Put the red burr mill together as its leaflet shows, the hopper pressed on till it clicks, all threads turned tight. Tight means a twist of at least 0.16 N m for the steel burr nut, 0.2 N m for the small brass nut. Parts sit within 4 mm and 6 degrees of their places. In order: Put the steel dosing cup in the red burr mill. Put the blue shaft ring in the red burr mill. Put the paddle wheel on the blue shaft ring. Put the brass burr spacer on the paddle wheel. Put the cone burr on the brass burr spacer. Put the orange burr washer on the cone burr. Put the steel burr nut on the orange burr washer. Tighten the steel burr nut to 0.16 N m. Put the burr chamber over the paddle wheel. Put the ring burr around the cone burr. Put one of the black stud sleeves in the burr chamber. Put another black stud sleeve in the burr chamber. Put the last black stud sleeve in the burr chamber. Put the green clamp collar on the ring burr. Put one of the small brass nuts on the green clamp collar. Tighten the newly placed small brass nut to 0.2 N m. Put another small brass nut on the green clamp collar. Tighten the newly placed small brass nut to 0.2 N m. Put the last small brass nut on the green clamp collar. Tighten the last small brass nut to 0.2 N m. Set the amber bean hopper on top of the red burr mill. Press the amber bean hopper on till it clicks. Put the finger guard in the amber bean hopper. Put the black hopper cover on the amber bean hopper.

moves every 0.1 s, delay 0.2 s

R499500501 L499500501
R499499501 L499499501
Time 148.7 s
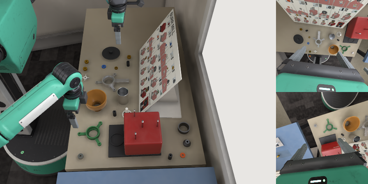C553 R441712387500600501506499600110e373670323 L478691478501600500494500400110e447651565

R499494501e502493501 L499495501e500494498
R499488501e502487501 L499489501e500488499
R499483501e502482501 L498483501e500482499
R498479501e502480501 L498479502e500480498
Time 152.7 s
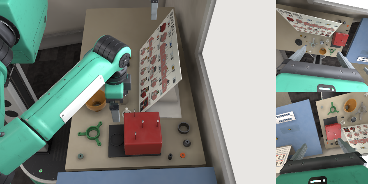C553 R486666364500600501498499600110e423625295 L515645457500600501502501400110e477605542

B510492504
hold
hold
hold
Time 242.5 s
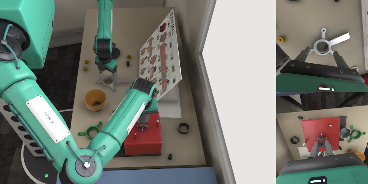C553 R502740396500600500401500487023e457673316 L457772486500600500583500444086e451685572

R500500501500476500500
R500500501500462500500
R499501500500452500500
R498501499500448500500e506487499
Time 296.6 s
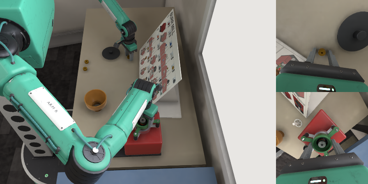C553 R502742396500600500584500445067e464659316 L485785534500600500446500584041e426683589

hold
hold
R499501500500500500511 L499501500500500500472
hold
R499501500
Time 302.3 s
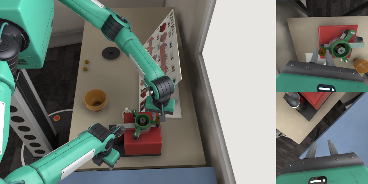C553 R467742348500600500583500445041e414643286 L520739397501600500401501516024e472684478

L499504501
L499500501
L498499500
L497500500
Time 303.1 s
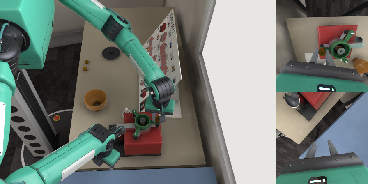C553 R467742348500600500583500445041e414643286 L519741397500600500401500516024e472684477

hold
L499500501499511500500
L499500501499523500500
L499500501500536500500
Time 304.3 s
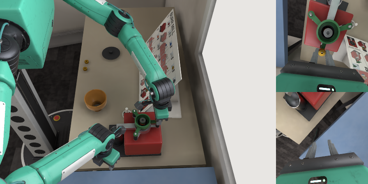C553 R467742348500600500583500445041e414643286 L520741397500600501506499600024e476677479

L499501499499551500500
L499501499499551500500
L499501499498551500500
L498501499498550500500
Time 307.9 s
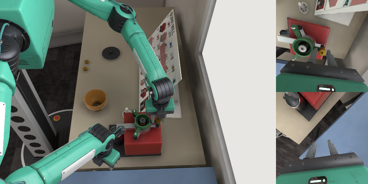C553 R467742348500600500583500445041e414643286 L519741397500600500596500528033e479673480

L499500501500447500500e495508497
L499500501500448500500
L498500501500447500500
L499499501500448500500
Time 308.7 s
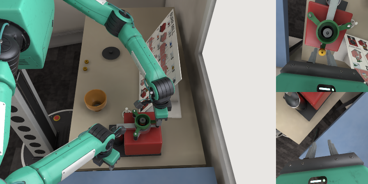C553 R467742348500600500583500445041e414643286 L519741396500600500472500596033e476679479

L499500502500447500500e494508496
L499500502500448500500
L499500501500449501500
L499500500500459500500
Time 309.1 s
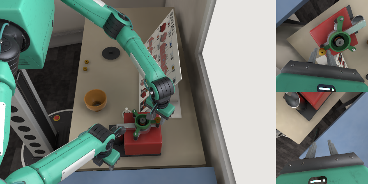C553 R467742348500600500583500445041e414643286 L519741397500600500412500547033e473682478

L499500501501471500500
L499500501500484500500
L499500501500495500500
hold
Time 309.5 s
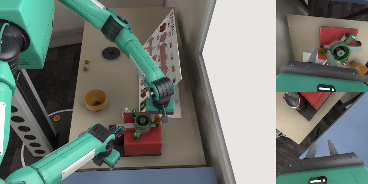C553 R467742348500600500583500445041e414643286 L519740396500600500400500502033e472684477

hold
L499500501500512500475
L499500501499525500500
L499500501499539499500
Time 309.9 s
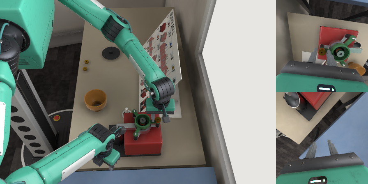C553 R467742348500600500583500445041e414643286 L519740396500600500400500508025e472684477

L499500501500549499500
L499500501500553499500
L499500501499555499500e505493499
L500500501499555500500
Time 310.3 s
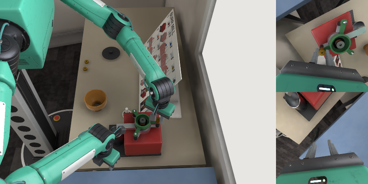C553 R467742348500600500583500445041e414643286 L519740397500600500428500569024e475680479

L500500501499555499500
L500500501499554499500
L500500500499554499500
L500500500499554499500
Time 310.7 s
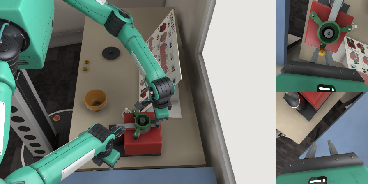C553 R467742348500600500583500445041e414643286 L519740397499600500502500600024e476677479

L500500500499555499500
L500500500499555499500
L499500499499555499500
L499500499499555500500e501495498
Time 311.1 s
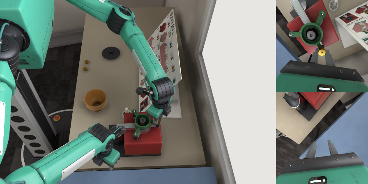C553 R467742348500600500583500445041e414643286 L519740397500600501575500566024e478673480

L498500500499554500500
L498501500499555500500
L498501500499555500500
L498501500499555500500
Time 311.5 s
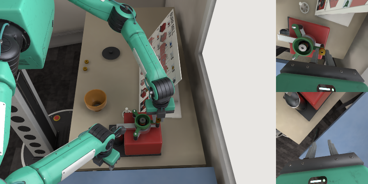C553 R467742348500600500583500445041e414643286 L520740397500600500599500490022e479671480

L499501500499554500500
L499501500499554500500
L499501500499555500500
L499501500499555500500
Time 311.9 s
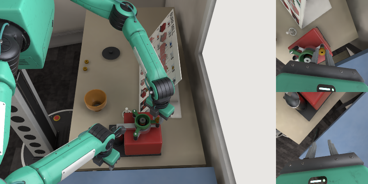C553 R467742348500600500583500445041e414643286 L519740397500600500560500420022e481668480

L499501500499555500500
L499501500499555499500
L499501500499553499500e500499498
L499501500499543500500
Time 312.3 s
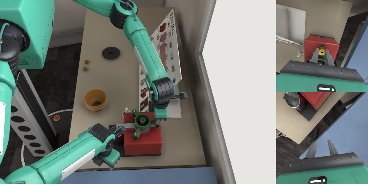C553 R467742348500600500583500445041e414643286 L519740397500600500481500402022e481666479

L499501500499532500500
L499501500499517500500
hold
hold
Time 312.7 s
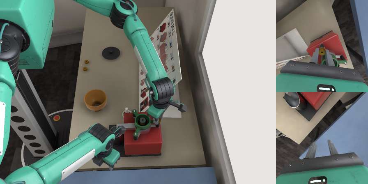C553 R467742348500600500583500445041e414643286 L519741397500600501437500422022e481666479

L499500501500500500500
hold
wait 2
L499500500499488500511
L499500500499474500500
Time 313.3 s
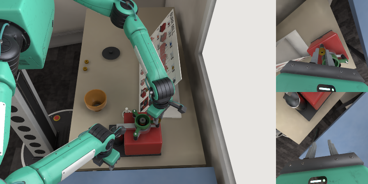C553 R467742348500600500583500445041e414643286 L519741397500600501437501423022e481665479

L499501501500461500500
L499501501500451500500
L499500501500446500500
L498500501500445500500
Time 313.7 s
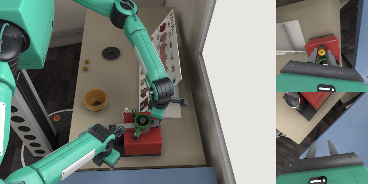C553 R467742348500600500583500445041e414643286 L520741396500600500486500401033e481667480

L498500501500446500500
L499500501500445500500
L499500501500446501500e497506497
L499500501500446501500
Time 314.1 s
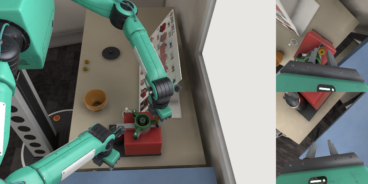C553 R467742348500600500583500445041e414643286 L519740396500600500564500423033e481668480

L499501501501445500500
L499500501501445500500
L499500501500446500500
L499500502500445500500e496509498
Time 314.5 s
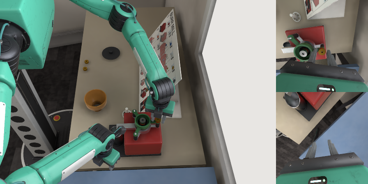C553 R467742348500600500583500445041e414643286 L519741396500600500600500494033e480671480

L499500502500445500500
L498500501500446500500
L499500501501445500500
L499501500501445500500
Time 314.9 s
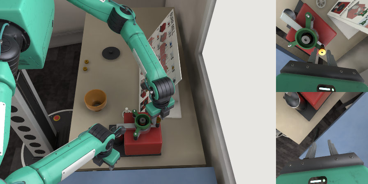C553 R467742348500600500583500445041e414643286 L519740397500600500572500570033e478674480

L499500500500446500500
L499500501500446500500
L499500502500446500500
L498501501500445500500
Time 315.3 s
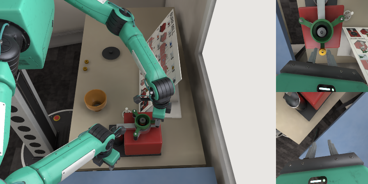C553 R467742348500600500583500445041e414643286 L520740396500600500497500600033e477677480

L499500501501445500500
L499500501501446501500e493508493
L499500501500446500500
L499501502500447500500
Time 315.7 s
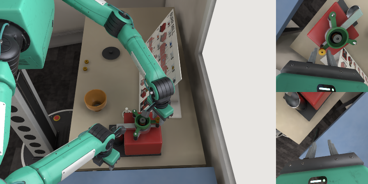C553 R467742348500600500583500445041e414643286 L519740396500600500425500566033e475680478

L499500501500457500500
L499500501500470500474
L499500501500495500500
L498500501500518500500
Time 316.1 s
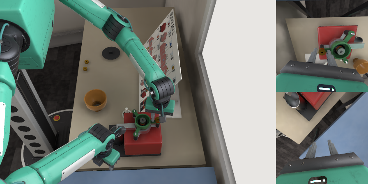C553 R467742348500600500583500445041e414643286 L520740397500600500400500507030e473683478

L499500501500538500500
L499500501500550500500
L499500501499554499500
L499501501499555499500
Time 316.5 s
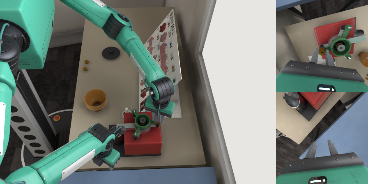C553 R467742348500600500583500445041e414643286 L519740397500600500415500553023e474681478

L499501501499555499500
L499501501500554499500e503493498
L499501500500555499500
L499500500499555500500
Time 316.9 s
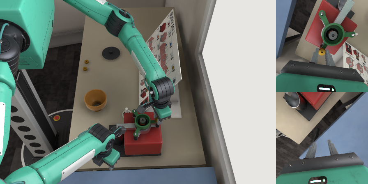C553 R467742348500600500583500445041e414643286 L519740397500600500481500598023e477677479

L499501500499555500500
L499501500499555500500
L499501500499554500500
L499501500499554500500
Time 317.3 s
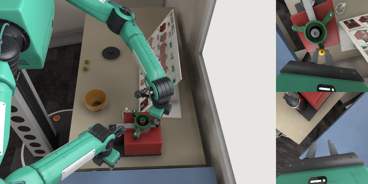C553 R467742348500600500583500445041e414643286 L519740397500600500560500580023e478674480

L499501500499555500500
L499501500499554500500
L498501500499555500500e500497499
L498501500499554499500
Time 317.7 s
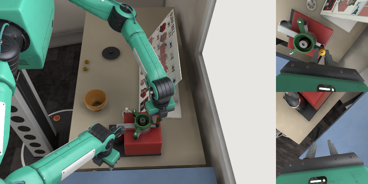C553 R467742348500600500583500445041e414643286 L520740397500600500600500510023e480671480

L498501500499554500500
L498501500499555500500
L498501500499555500500
L498501500499555500500
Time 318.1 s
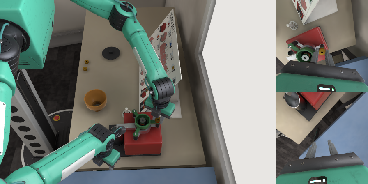C553 R467742348500600500583500445041e414643286 L520740397500600500575500434022e480669480

L498501500499555500500
L498501500499555500500
L498501500499555500500
L498501500499553500500
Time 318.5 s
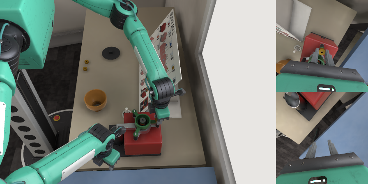C553 R467742348500600500583500445041e414643286 L520740397500600500502500400022e481666480

L498501500499544500500
L498501500499531500500
L498501500499517500500
hold
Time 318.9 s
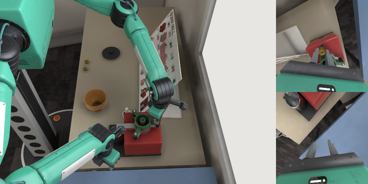C553 R467742348500600500583500445041e414643286 L520740397500600501441500419022e482665479

hold
L499500501500500500500
hold
hold
hold
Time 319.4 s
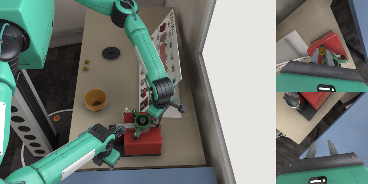C553 R467742348500600500583500445041e414643286 L520740397500600501437501423022e482664479

L498500501499488500511
L498500500499475500500
L499501501500461500500
L499500501500450500500
L499500501500446501500
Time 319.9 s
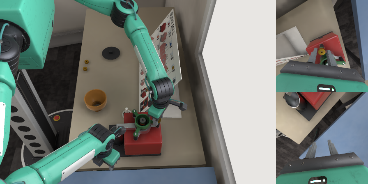C553 R467742348500600500583500445041e414643286 L519740396500600500458500409033e482665480

L499500501500446501500
L499500501501446500500
L499500501501446500500
L498500501500445500500
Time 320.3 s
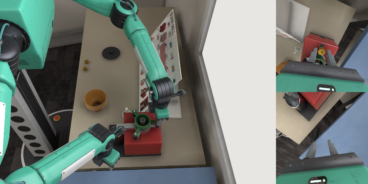C553 R467742348500600500583500445041e414643286 L519740396500600500537500407033e481666480

L499501501500445500500e497507499
L499501501500445500500
L499500501500445500500
L499500501500446500500
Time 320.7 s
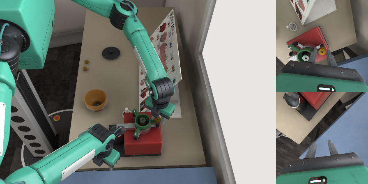C553 R467743348500600500583500445041e414643286 L519741396500600500594500465033e480669480

L498500501500445500500
L499500501501445500500
L499500501501445500500
L499500501500445500500e496507497
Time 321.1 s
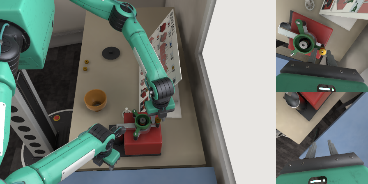C553 R467742348500600500583500445041e414643286 L519740396500600500589500545033e480671480

L499500501500445500500
L499501502500446500500
L499500501500446500500
L499500501500446500500
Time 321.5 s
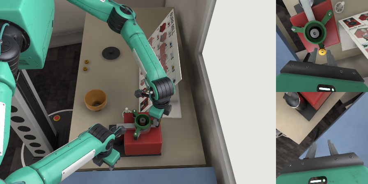C553 R467742348500600500583500445041e414643286 L519740396500600500527500596033e478674480

L499500500501445500500
L499500501501445501500
L499500501500445500500e494509496
L499501502500445500500
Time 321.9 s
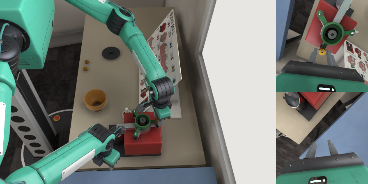C553 R467742348500600500583500445041e414643286 L519740396500600500448500585033e477677479

L498500502500447500500
L499500501500457500500
L499500500500471500474
L499501501500495500500
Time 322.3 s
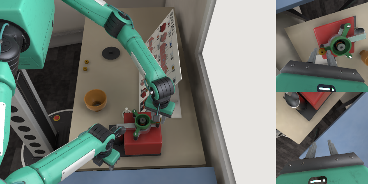C553 R467742348500600500583500445041e414643286 L519740397500600500403500523033e475681479

L499500501500518500500
L499501502500537500500
L499501502500550500500
L499501502500554499500
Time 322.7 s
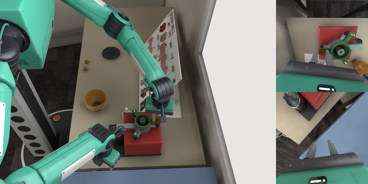C553 R467742348500600500583500445041e414643286 L519740396500600500403500526024e475680479

L499501501500555499500
L500501501500555499500
L500501501499554500500
L500501501499555499500
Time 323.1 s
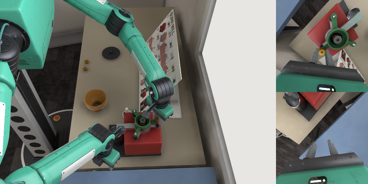C553 R467742348500600500583500445041e414643286 L519740397500600500453500588024e477676479

L500501501499555499500e502495499
L500501500499554499500
L500501500499555499500
L500501500499555500500
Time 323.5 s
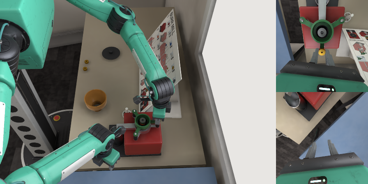C553 R467742348500600500583500445041e414643286 L519740397500600501532500595024e478673480

L500501499499555500500
L499501499499555500500
L499501499499555499500
L499501499498555500500
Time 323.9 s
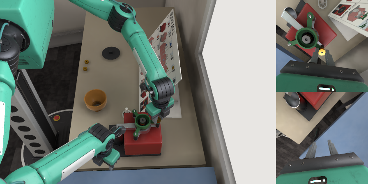C553 R467742348500600500583500445041e414643286 L519740397500600501591500540024e480670480

L498501499499554500500
L498501499499556500500
L498501499499555500500
L498501499499555500500
